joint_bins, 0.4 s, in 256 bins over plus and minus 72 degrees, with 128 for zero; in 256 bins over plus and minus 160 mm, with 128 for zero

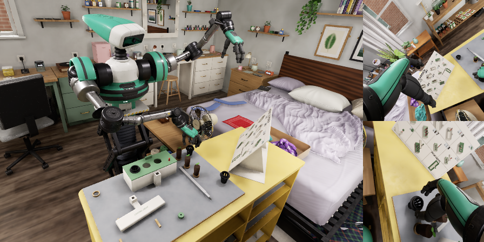R joints 67 -5 -94 84 34 -62 55, 370 241 888, 1 -1 -100, 71 70 0, 52, tips 15 13 124, 23 80 126, 6 80 125, -10 40 66, -22 39 59. L joints 25 103 21 94 103 -94 8, 369 469 1358, 0 0 -100, -100 0 0, 96, tips 15 12 123, 24 -105 124, 6 -106 125, -10 -40 66, -21 -39 59. Torso joints 327. Base. Camera 1116 -424 1583, -69 54 -48, 59 80 6

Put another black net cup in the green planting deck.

122 128 129 126 123 131 127 109 128 133 128 128 124 128 128 124 128 128 128 128 128 128 128 128 128 128 128 128 128 128 255 128 128 128 128 128 128 128 128 128 128 128 128 128 128 128 129 128 128 128
